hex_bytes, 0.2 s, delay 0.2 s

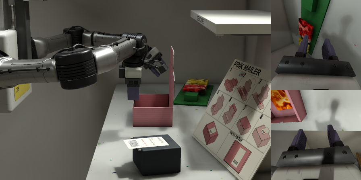R -8 350 1508, 0 98 21, -1 21 -98, 60. L 120 376 2057, 66 74 -13, -73 67 12, 40. Base. Camera 502, 0 22 98, 100 0 0

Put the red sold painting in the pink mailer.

8008008008008008005BC7017E19A68DC84683391E800800800
